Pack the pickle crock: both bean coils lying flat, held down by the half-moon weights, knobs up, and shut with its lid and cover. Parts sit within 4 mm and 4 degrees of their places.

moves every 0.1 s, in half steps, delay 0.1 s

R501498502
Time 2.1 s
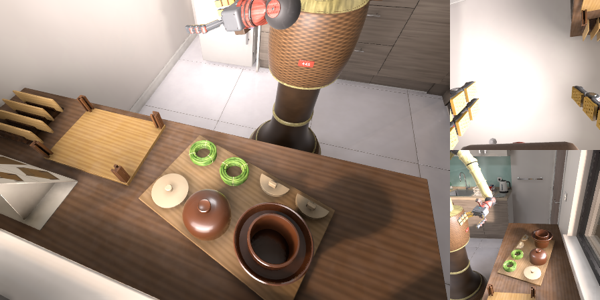C554 R479581434425528559439503421132e556469437

B502500500
B508500500
B517500500
B525500500
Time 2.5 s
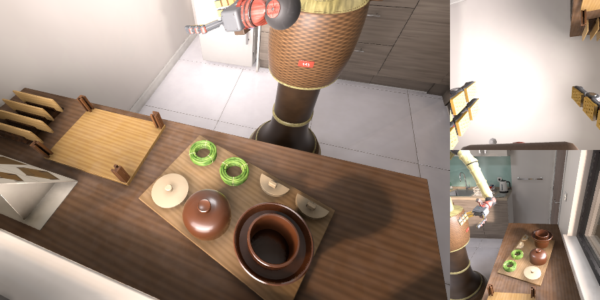C554 R479581433424528559439502421132e555470436

B530500500
B534500500
B535500501
B534500501
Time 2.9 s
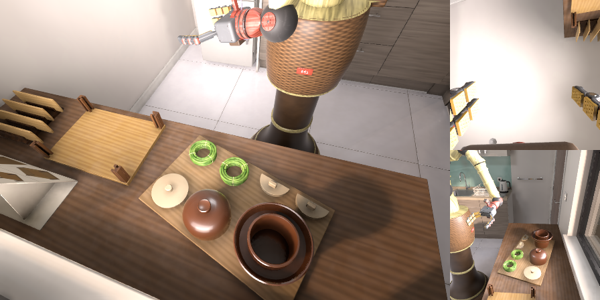C554 R474581419425528559439503421132e552470424

B531500500
R503494507 B526500500
B519500500
B511500500
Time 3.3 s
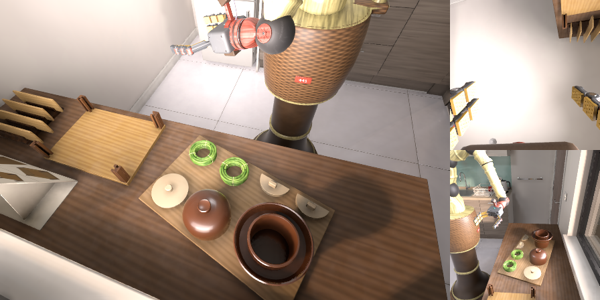C554 R471581407424528559439503421132e548469411

hold
hold
hold
hold
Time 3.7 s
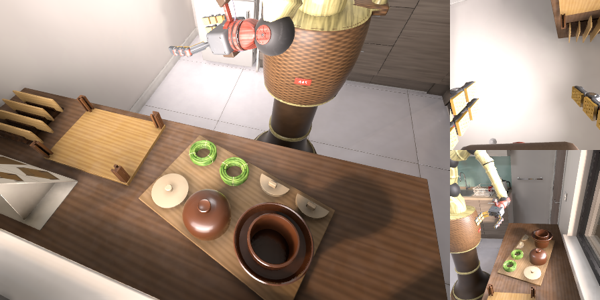C554 R471581407425528559439502421132e547469410

hold
R499512487500500489460
R500530478497500477460
R499548466497504465460
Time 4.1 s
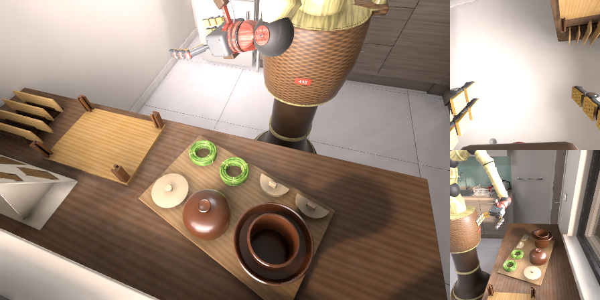C554 R471583405426532559439506421132e547469410

R497560456497506456500
R496570446495506450460
R497574443490506448460
R499574444485508448460
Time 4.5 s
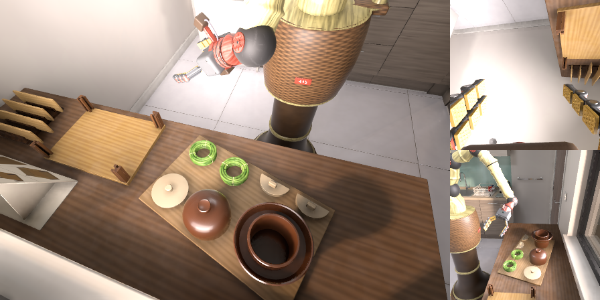C554 R470597395442554562440523424109e542472405

R499572444480508450460
R499572444474508452460
R498572442471508455466
R497574443464506458500
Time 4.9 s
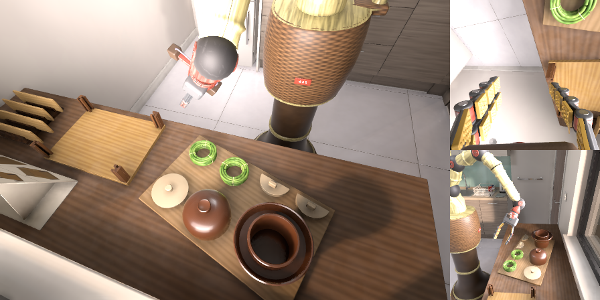C554 R470615382473580554446534423067e530480400

R498574442459504463500
R498572442453502469500
R500572442452500476500
R499566444450498483500
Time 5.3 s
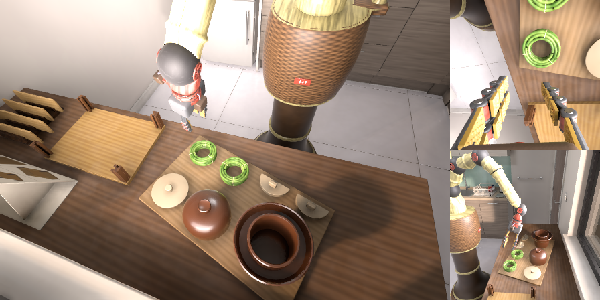C554 R469629371493594532450525417052e522484401

R500558451452496489500
R498542464462496496500
R499528477473496498500
R502512488485498500500
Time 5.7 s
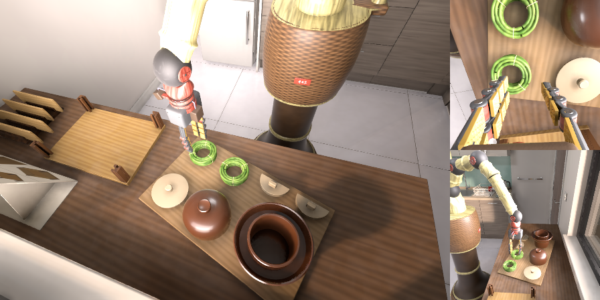C554 R468641361499600504454504411052e516489404

hold
hold
R503496503
hold
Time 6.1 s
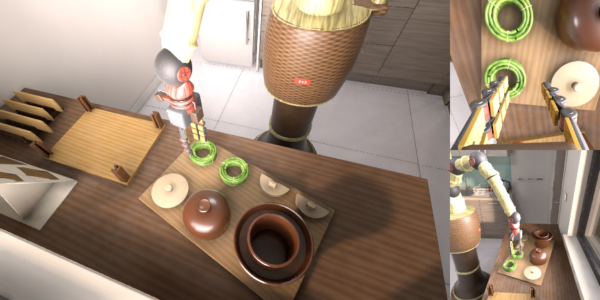C554 R468642360500600500454500411052e515489405

hold
R505494502
hold
R505494502
hold
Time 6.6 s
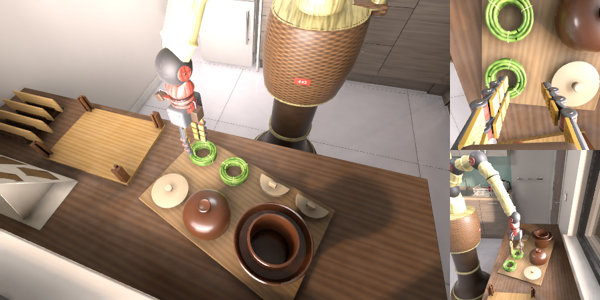C554 R469642360500600500454500411052e515489405

hold
R499516507500502500500
R496540512
R493562520500504500500
R491570521500504500500
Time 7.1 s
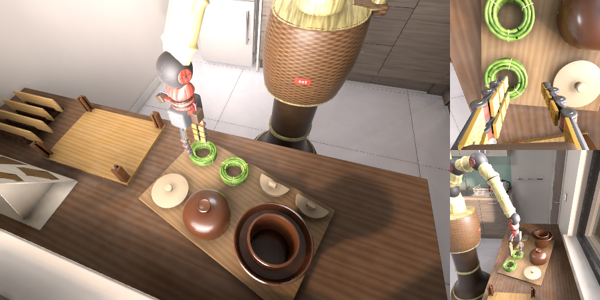C554 R468646361500600500454500411052e513492405

R491570521500504500500
R494562517
R498550512499502503500
R500542506
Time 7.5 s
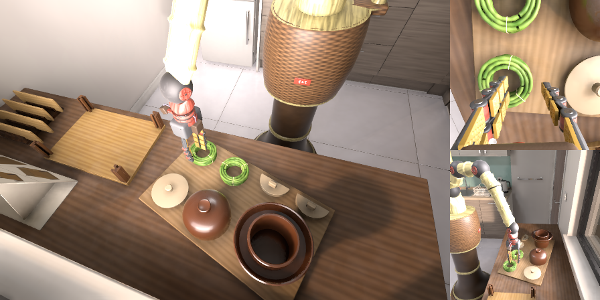C554 R466662365501600500451501413052e507505403

R501534504
R503528501
R503516501
hold
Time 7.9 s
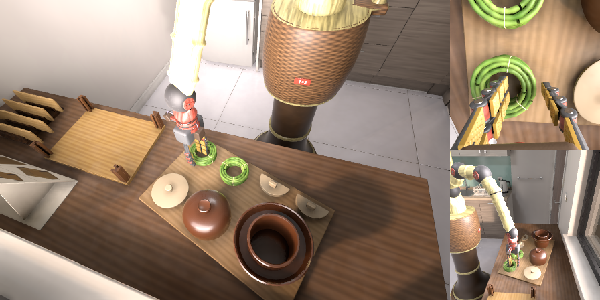C554 R466669366500600500451500413052e506509402

hold
R503496501500500500460
R503496501500500500460
R503496501500500500460
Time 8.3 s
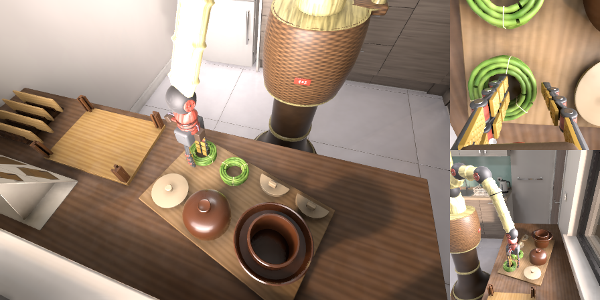C554 R466670366500600500451500413052e506510401

hold
hold
R501496502500500500460
R501496502500500500460
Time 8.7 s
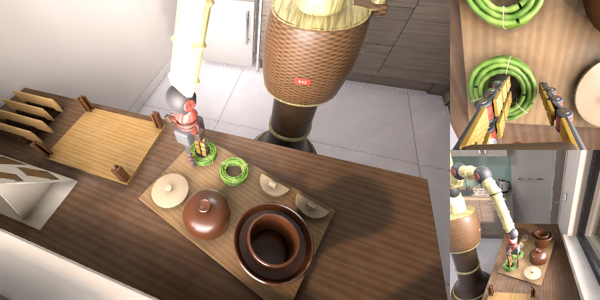C554 R466670366500600500451500413041e506510401

hold
hold
hold
hold
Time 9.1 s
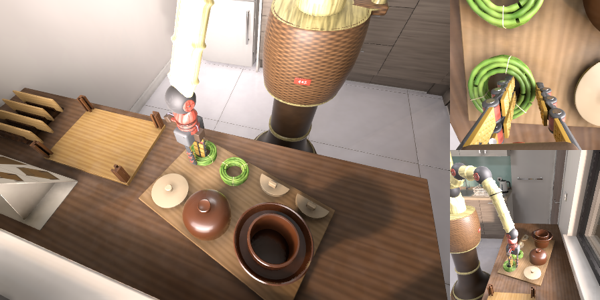C554 R466670366500600500451500413031e505510401

hold
R511478489497500503500
R519458477495500504500
R527430461492498507500
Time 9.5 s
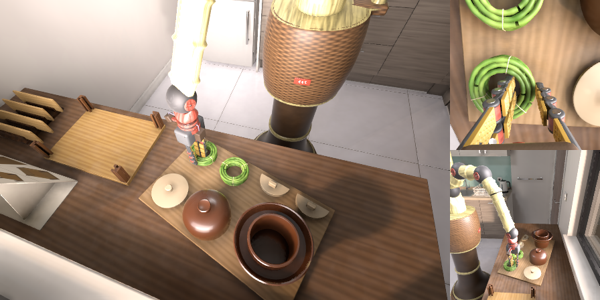C554 R467668364499600499451498413030e506509401

R535416454490496508500
R542408442489496511500
R546410436488496509500
R549418429488494509500
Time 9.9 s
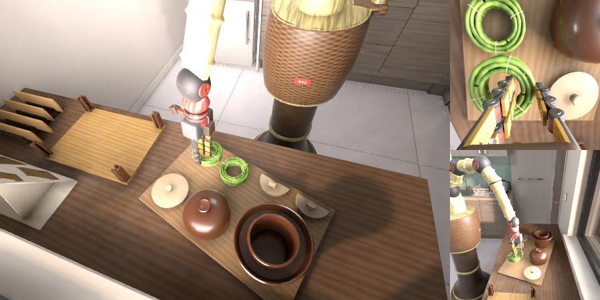C554 R474652354492599492453489412030e516495401

R551426423488492507500
R555436418486492508500
R557440412485490506500
R562448413485490506500
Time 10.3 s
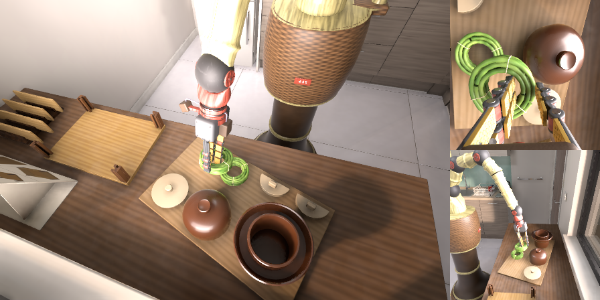C554 R484638337486597482459478412030e528485400

R563452410485490506500
R566456411484492504500
R563452410483492505500
R563452410483492505500
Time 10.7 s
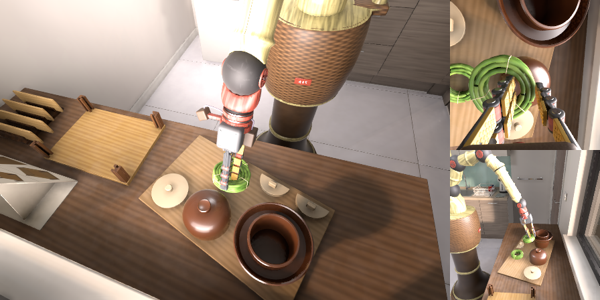C554 R498627316483594470466466412030e541480396

R563456410484492502500
R562464408484492502500
R562474408484492502500
R562490413483494500500
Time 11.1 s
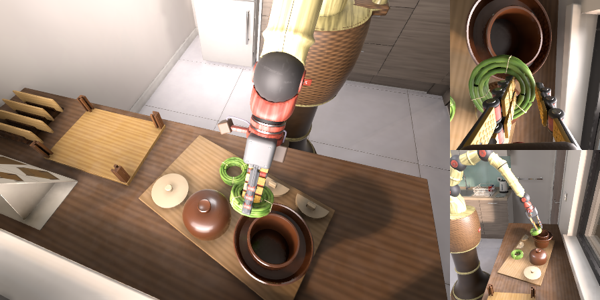C554 R510621299483590460471456415030e547479393

R556500419483494500500
R543508440487496501500
R527506461492498501500
R513502484
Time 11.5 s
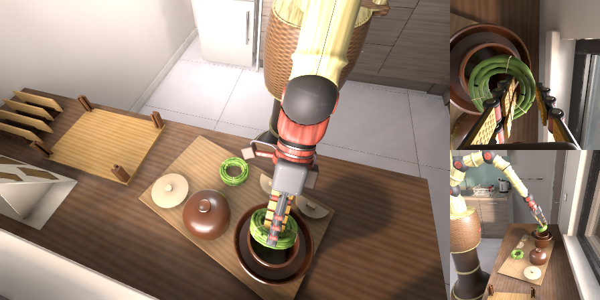C554 R520622284484586451474449418030e553484386

R504498499497498499500
hold
hold
hold
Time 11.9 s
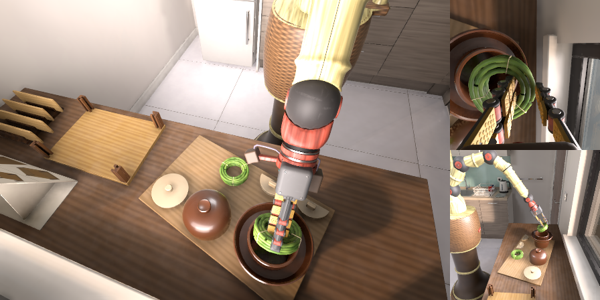C554 R521622282484585450475447419030e553485385

hold
hold
R497496503
R495494504
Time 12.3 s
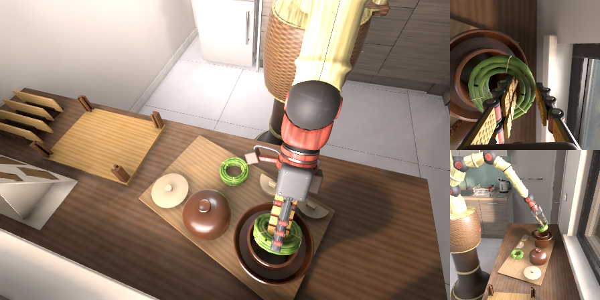C554 R521623282484585450475447419030e553486385

R495494504
hold
hold
R500512504
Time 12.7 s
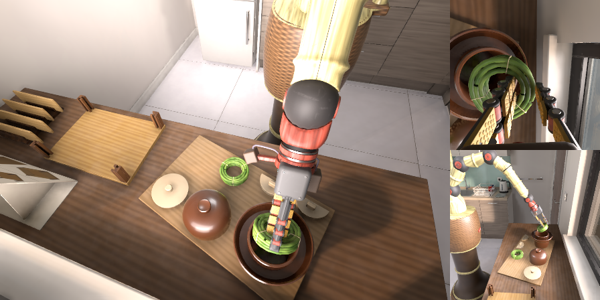C554 R521623282485585450475447419030e553486385

R500528506498502501500
R500544506500502500500
R500550504
R499558503502500499500
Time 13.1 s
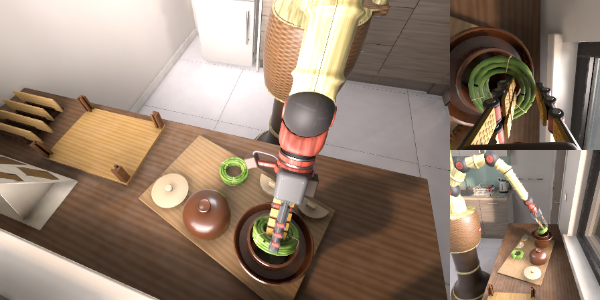C554 R521630283484585450474448419030e552489383

R500564504502500499500
R500566504502500499500
R499566503502500499500
R500560504504500499500
